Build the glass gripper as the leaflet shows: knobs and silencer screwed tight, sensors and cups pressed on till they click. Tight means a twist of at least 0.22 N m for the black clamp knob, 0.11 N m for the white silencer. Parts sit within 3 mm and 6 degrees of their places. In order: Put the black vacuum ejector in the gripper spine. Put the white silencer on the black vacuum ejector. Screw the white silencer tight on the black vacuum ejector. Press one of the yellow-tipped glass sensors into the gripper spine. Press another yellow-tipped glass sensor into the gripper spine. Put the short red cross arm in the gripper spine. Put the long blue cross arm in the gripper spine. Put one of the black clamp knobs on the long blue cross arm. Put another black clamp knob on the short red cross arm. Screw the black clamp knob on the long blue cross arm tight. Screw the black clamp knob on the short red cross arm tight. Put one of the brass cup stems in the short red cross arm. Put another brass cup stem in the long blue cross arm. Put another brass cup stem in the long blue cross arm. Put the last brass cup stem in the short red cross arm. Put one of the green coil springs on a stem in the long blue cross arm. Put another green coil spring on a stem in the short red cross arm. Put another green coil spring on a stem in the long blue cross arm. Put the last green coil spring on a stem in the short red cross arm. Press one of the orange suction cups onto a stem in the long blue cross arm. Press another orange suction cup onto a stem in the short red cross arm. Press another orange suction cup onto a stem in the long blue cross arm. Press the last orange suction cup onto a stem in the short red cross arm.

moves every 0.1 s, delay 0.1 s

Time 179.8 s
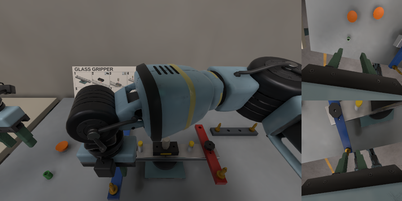C537 R476591285501600501600499499025e551532297 L403584303500600501600500499051e354543242

B524470500
B526468500
R501500500 B528466500
B530464500
B531463500
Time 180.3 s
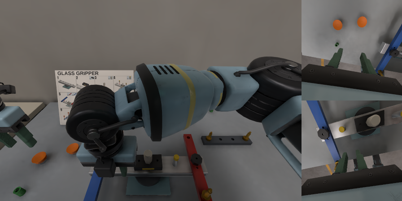C537 R476591285501600501600499499025e551532296 L403584303500600501600500499051e354543242

B531463500
B531463500
B530463500
B529465500
B528467500
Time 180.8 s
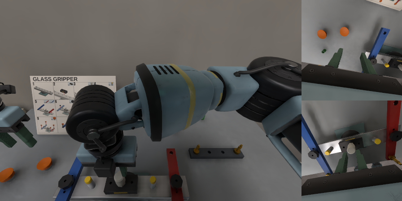C537 R476591285501600500600499499025e550532296 L403584303500600500600500499051e354543241

B525470500
B522473500
B519477499
B516482500
B512486500
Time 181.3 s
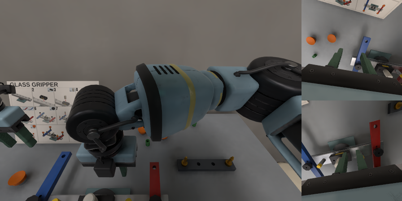C537 R476591285501600500600499499025e551532297 L403583303500600500600500499051e354543242

B508490500
B504495500
hold
hold
hold
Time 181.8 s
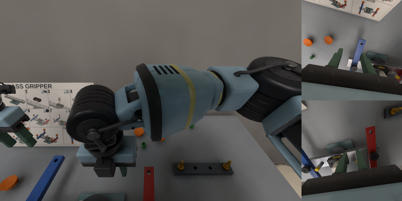C537 R476591285501600500600499499025e552532298 L403584303500600500600500499051e356543243

hold
hold
hold
hold
R513499502 L513503500500500500481
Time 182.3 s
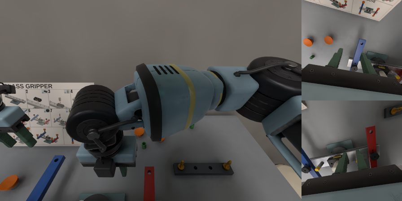C537 R476591285501600500600499499025e552532298 L403584303500600500600500499051e356543243

R528498504500501500500 L528506501
R543498507500502500500 L542508502
R551498508500502500500 L549509502
R554497508499502500500 L552510502
R554497508499502500500e556499489 L553511502500500500500e525495541
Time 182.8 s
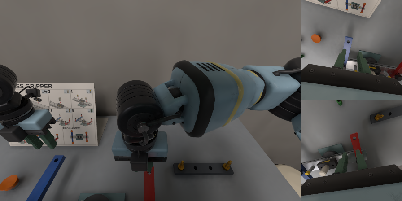C537 R496589287500600500600500497025e569532298 L422587303500600500600500499032e360542254

R554497508 L553511502e527495540
R554497508500502499500 L553510501e530497539
R554497508500502499500 L552511501e535501539
R553497508500502500500 L552511502e537501537
R554497508500502500500 L552511502e541501535
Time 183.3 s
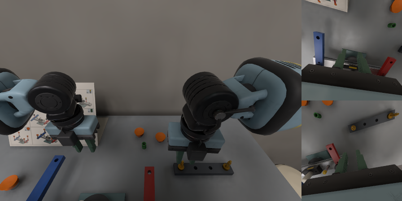C537 R525588292500600500600500494025e599533289 L451593304500600500600500499032e376541275

R554497508500502499500 L553510502
R554497508500502499500 L553511502500500500500
R554497508500502499500 L553511501
R554497508500502499500e534505461 L552511501
R554497508500502499500e531505461 L552510502e548503518
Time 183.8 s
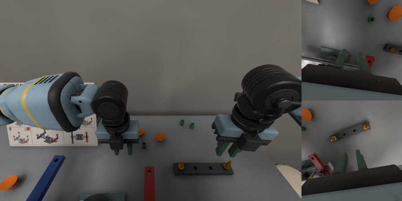C537 R554586296500600499600500490025e624537270 L480599304500600500600500499032e400543292

R553496508500502500500e526506461 L552511502e550503515
R553497508500502500500 L553511502e552505512
R554497508500502500500 L553511501e551507508
R552497507500502499500 L553510502e551507504
R543497506500502499500 L553511502e551507500
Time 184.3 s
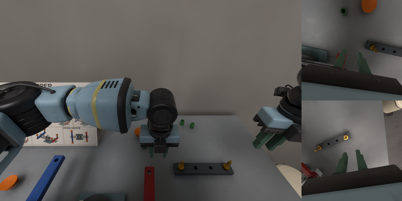C537 R583584300499600499599500486025e637541249 L508605305500600500600500499032e428546300

R532499504 L550513501e550508497
R517499503 L539513501
L527513501
L513508501
hold
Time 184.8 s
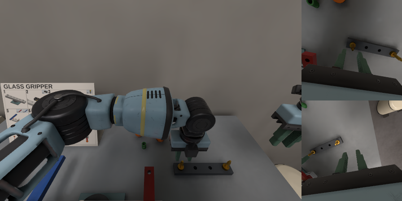C537 R594584302500600499599500485025e640542241 L529612305500600500600500499032e451550299

hold
hold
L500509501
L500519501500500499500
L499524501
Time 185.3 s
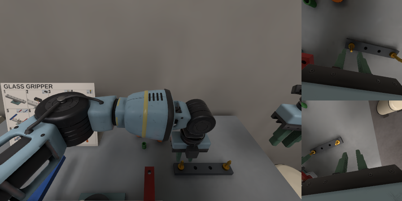C537 R594584302500600499599500485025e640542241 L530615305500600500600500499032e452551299

R500500500 L499523501
L499521501
L500517500
L500511500
hold
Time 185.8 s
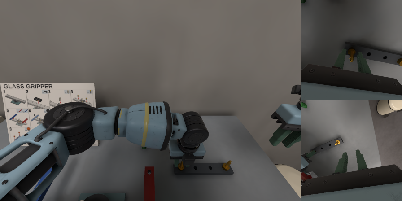C537 R594584302500600499599500485025e640542241 L529626305501600500600499499032e452558298

hold
L500499499500500500468
hold
L500500500
hold
hold
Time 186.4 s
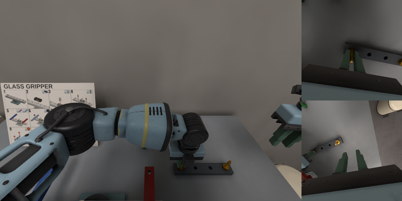C537 R594584302500600499599500485025e640542241 L529626305501600500600499499011e452559298

hold
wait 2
L500489500e500490502
L498476500
L488466500
L476463500
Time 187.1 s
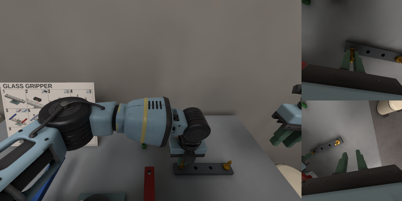C537 R594584302500600499599500485025e640542241 L529619305501600500600499499011e451555298

L464465500
L456469499e457480503
L452471499
L452472499499500501500
L450477499
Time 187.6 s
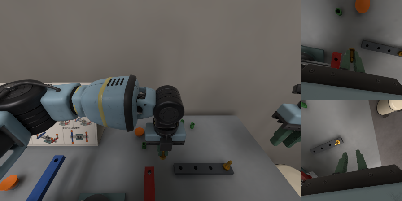C537 R594583302500600499599500485025e640542241 L507601305501600500600499499011e431545300

L448484499
L446491499500500501500e448493486
L445496500
L444498499
L444500499
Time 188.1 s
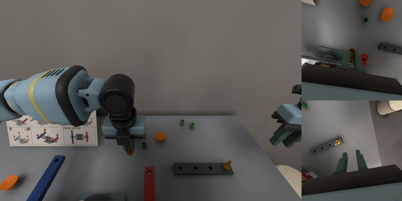C537 R594584302500600499599500485025e640542241 L479595305500600501600500499011e404541294

L445499499
L445499499e456500469
L445499499e457499465
L446499499
L445499499
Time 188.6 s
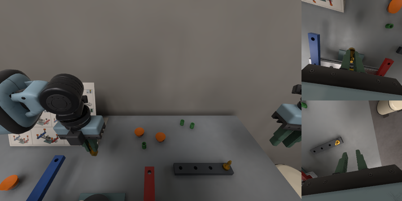C537 R594584302500600499599500485025e640542241 L449595305500600500600500499011e378542278

L445499499
L445499499
L448500499
L460507500
L475512500
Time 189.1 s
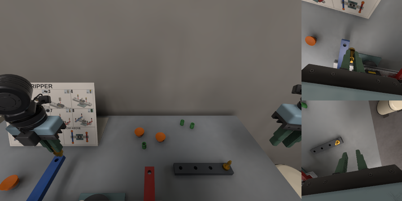C537 R594584302500600499599500485025e640542241 L420595305500600500600500499011e362545257

L488510500
hold
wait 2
L501500500
L501502499
L501504498
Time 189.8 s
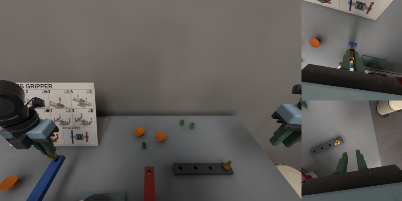C537 R594584302500600499599500485025e640542241 L415598305499600500600501499011e359547252

L501504498
L501504499
L500504499
L500505500e500498500
L500505500
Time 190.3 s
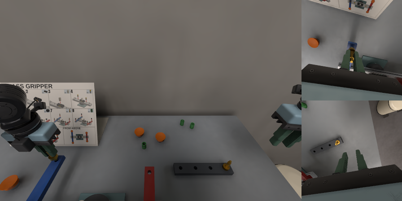C537 R594584302500600499599500485025e640542241 L416600304499600500600501499011e359547252

L500504500
L500505500
L500505500
L500505500
L500505500
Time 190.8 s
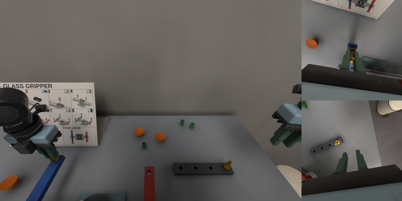C537 R594583302500600499599500485025e640542241 L416603304499600500600501499011e359547251

L500505500
L500504500
hold
hold
L500500500
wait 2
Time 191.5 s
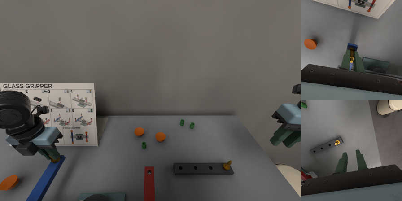C537 R594583302500600499599500485025e640542241 L416605304499600500600501499011e359548251

hold
L500500500500500500514
hold
hold
hold
R497504500500500500507 L500493500
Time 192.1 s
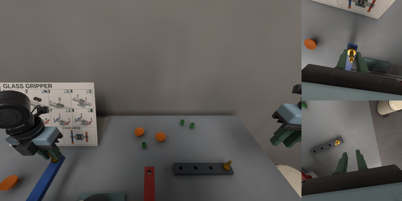C537 R594583302500600499599500485025e640542241 L416605304499600500600501499025e359548251

R490513502501498500500 L500476500
R481524504501496500500 L496462499500499499500
R473533505500495500500 L485459498
R468539505500494500500 L476465497
R467541505500494500500 L474476496
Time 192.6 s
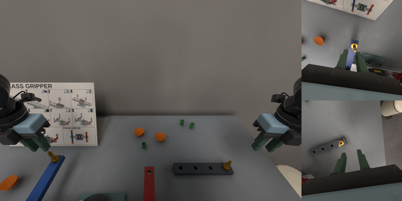C537 R585595303500600500600500491032e638544246 L411589304500600500600500500025e358544249

R470538505500495500500 L479486497
R478532504500496501500e491506518 L489494499
R487522503500497501500
R495510501 L500500500
R499503500
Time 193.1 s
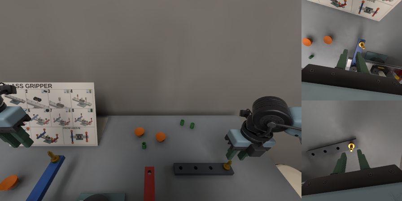C537 R573611305500600499600500499032e633548257 L404584303500600500600500500025e356544244

hold
hold
R500509500
R500518499500500499500
R500523499
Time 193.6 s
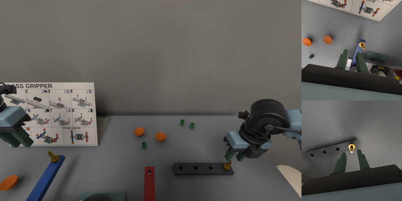C537 R573614305500600499600500499032e633549257 L404584303500600500600500500025e356544244

R500523500
R500521500
R500517500
R500510500
hold
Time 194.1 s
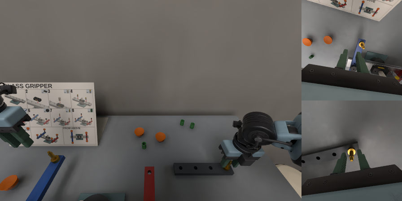C537 R573625305501600499600499499032e632553259 L404584303500600500600500500025e356544244

hold
R500500500500500500468
hold
hold
hold
